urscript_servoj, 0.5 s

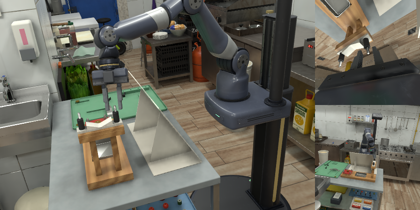R joints -16 45 52 20 73 117, 627 236 1140, 9 36 -93, -96 27 1, 31. Torso joints 585. Base. Camera 707 1128 1556, -22 -87 -43, -95 29 -8
servoj([-0.2748, 0.7874, 0.9063, 0.3485, 1.2683, 2.0449])
rq_move(183)
set_torso([0.585])
set_base([0.000, 0.000, 0.0000])

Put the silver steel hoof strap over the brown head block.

servoj([-0.2754, 0.7748, 0.8600, 0.3432, 1.3243, 2.0659])
set_base([0.000, 0.000, 0.0002])
